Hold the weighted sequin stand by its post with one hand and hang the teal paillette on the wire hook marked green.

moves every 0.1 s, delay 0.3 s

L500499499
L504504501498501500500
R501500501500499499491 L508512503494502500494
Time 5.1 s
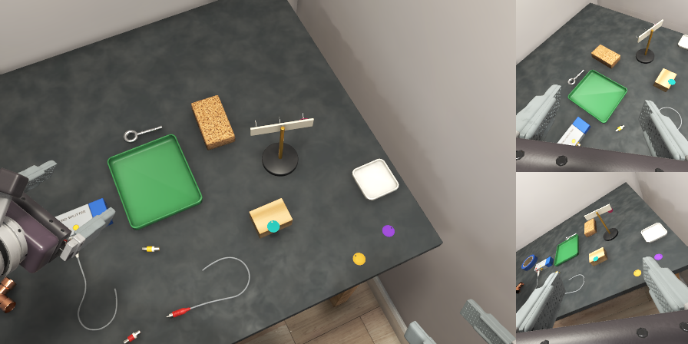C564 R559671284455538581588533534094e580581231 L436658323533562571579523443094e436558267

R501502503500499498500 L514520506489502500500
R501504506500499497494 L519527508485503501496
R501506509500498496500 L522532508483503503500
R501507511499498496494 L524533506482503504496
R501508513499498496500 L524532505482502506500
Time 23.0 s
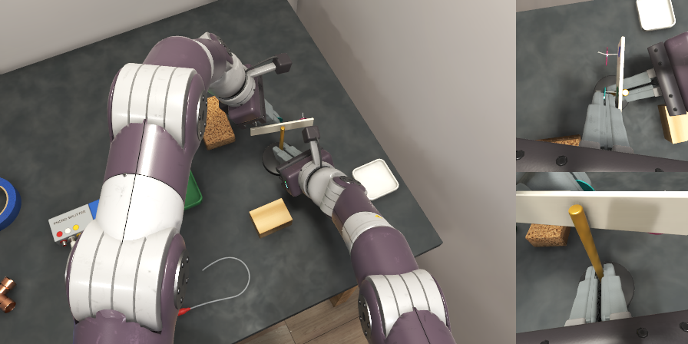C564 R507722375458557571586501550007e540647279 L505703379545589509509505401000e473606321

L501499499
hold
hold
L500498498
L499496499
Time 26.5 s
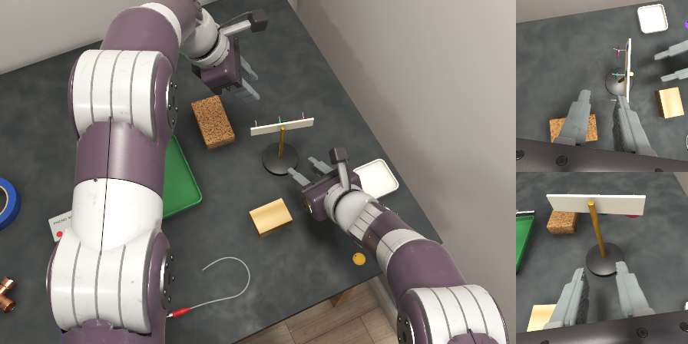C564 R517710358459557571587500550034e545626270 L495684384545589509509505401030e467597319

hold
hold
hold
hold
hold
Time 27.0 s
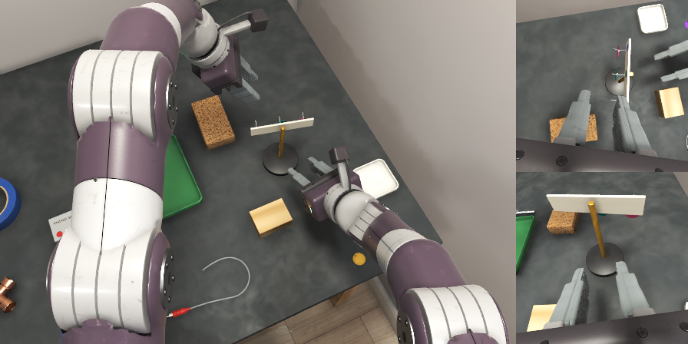C564 R517710358459557571587500550034e545626270 L495684384545589509509505401030e467597319

hold
hold
hold
hold
hold
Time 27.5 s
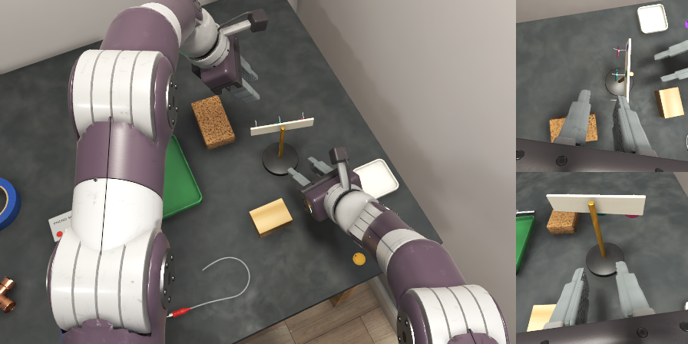C564 R517710359459557571587500550034e545626270 L495684384545589509509505401030e467597319

hold
hold
hold
hold
hold
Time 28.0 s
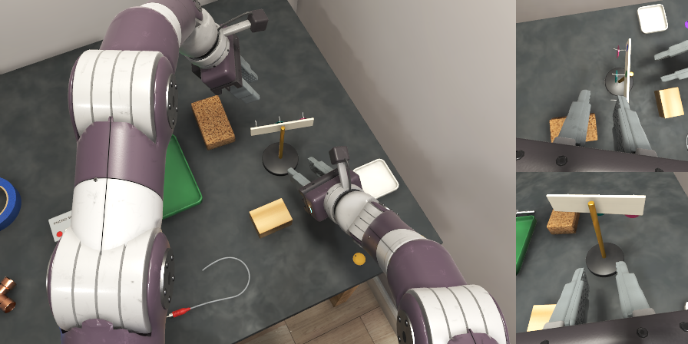C564 R517710359459557571587500550034e545626270 L495684384545589509509505401030e467597319

hold
hold
hold
hold
hold
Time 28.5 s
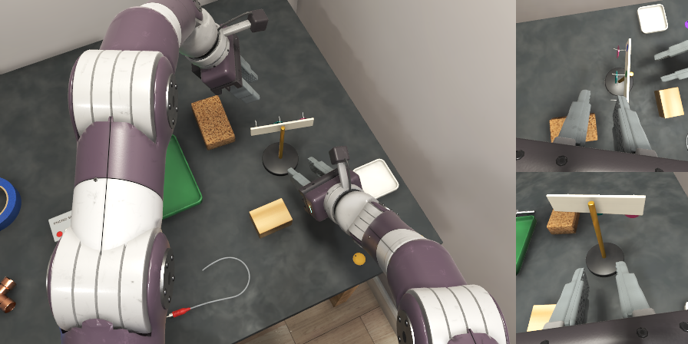C564 R517710358459557571587500550034e545626270 L495684384545589509509505401030e467597319

hold
hold
hold
hold
hold
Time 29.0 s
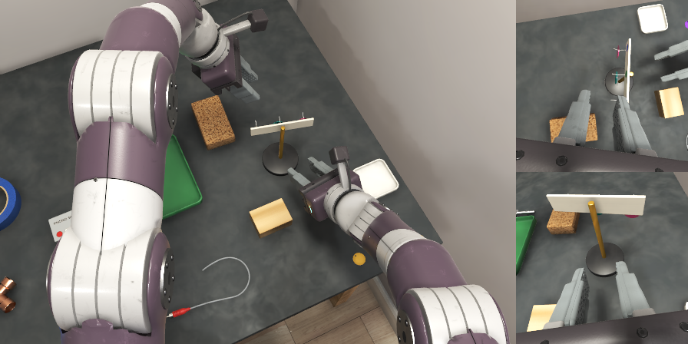C564 R517710358459557571587500550034e545626270 L495684384545589509509505401030e467597319

hold
hold
hold
hold
hold
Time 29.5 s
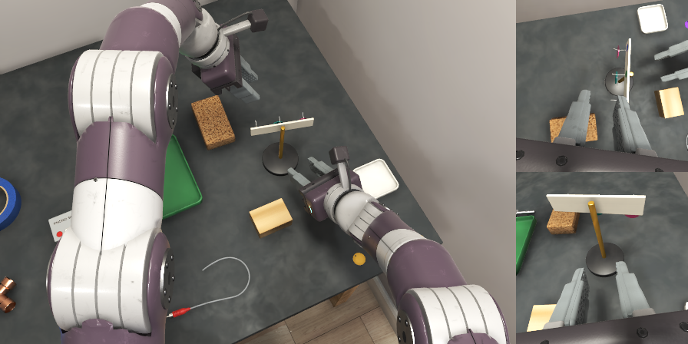C564 R517710358459557571587500550034e545626270 L495684384545589509509505401030e467597319

hold
hold
hold
hold
hold
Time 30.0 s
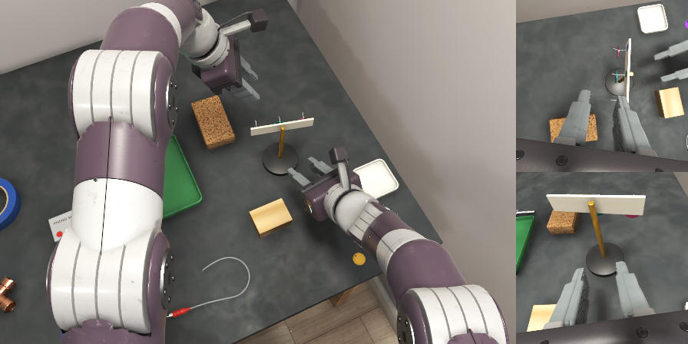C564 R517710358459557571587500550034e545626270 L495684384545589509509505401030e467597319

hold
hold
hold
hold
hold
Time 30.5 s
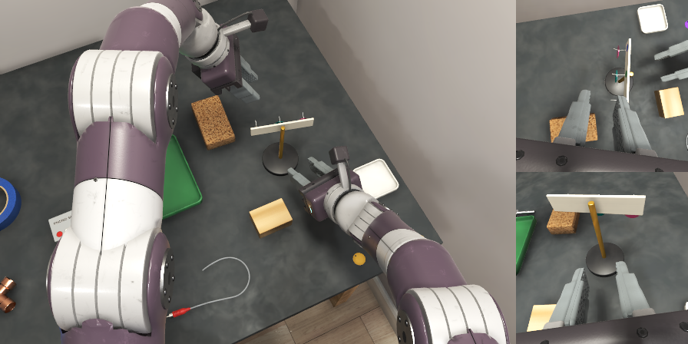C564 R517710359459557571587500550034e545626270 L495684384545589509509505401030e467597319

hold
hold
hold
hold
hold
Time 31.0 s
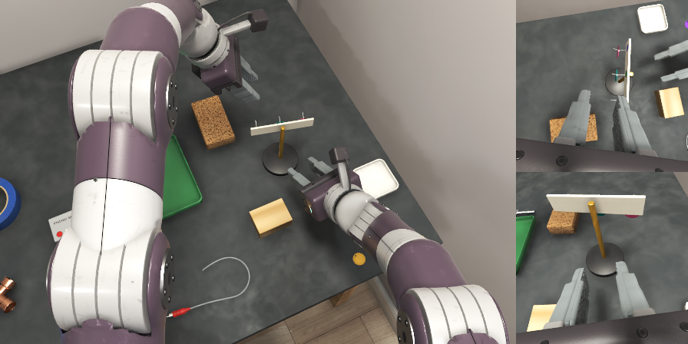C564 R517710359459557571587500550034e545626270 L495684384545589509509505401030e467597319

hold
hold
hold
hold
hold
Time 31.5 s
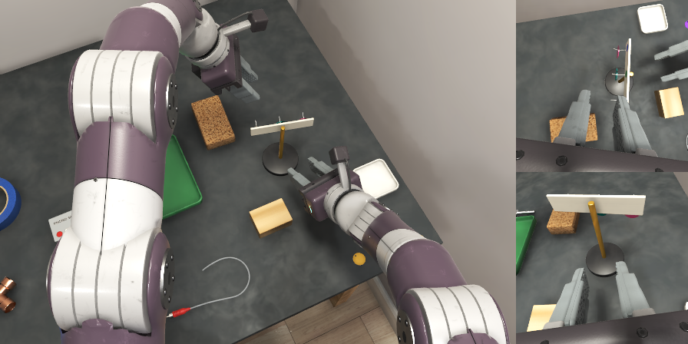C564 R517710358459557571587500550034e545626270 L495684384545589509509505401030e467597319

hold
hold
hold
hold
hold
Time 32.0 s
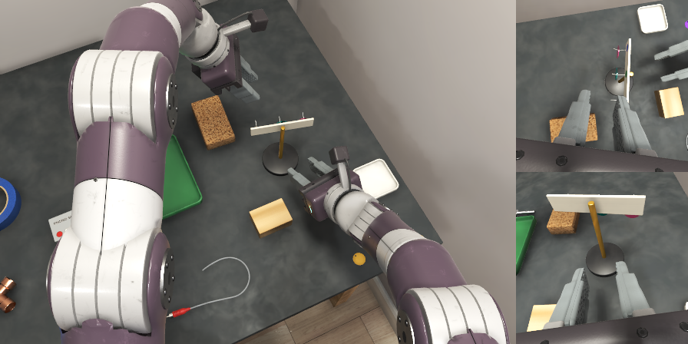C564 R517710358459557571587500550034e545626270 L495684384545589509509505401030e467597319

hold
hold
hold
hold
hold
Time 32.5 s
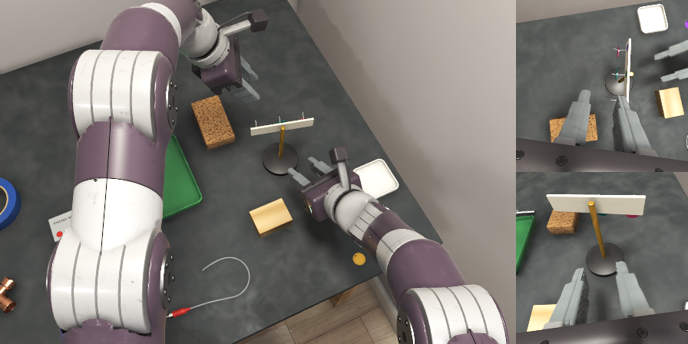C564 R517710358459557571587500550034e545626270 L495684384545589509509505401030e467597319

hold
hold
hold
hold
hold
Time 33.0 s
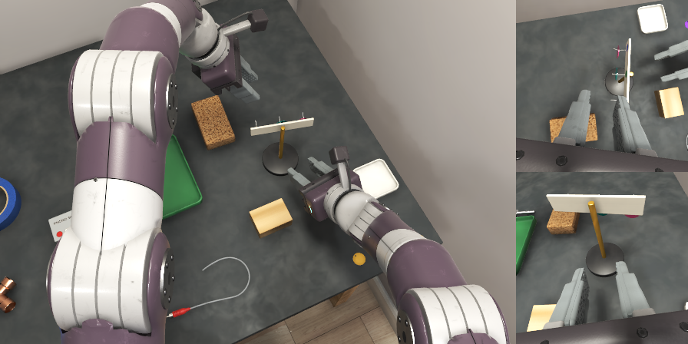C564 R517710359459557571587500550034e545626270 L495684384545589509509505401030e467597319

hold
hold
hold
hold
hold
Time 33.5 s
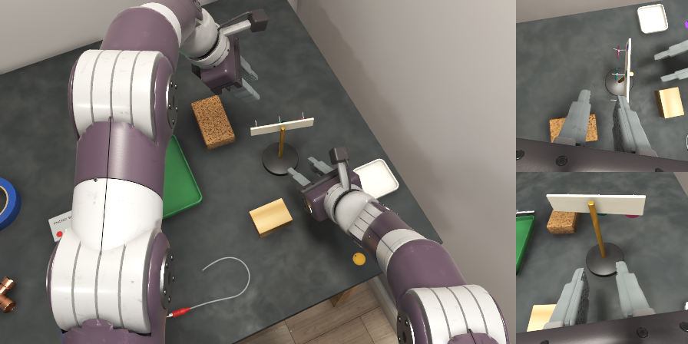C564 R517710359459557571587500550034e545626270 L495684384545589509509505401030e467597319

hold
hold
hold
hold
hold
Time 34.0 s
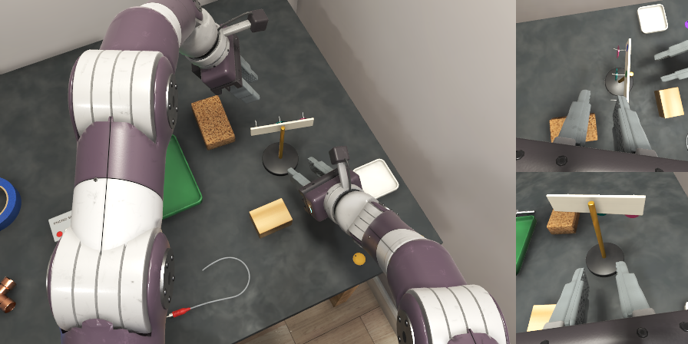C564 R517710359459557571587500550034e545626270 L495684384545589509509505401030e467597319

hold
hold
hold
hold
hold
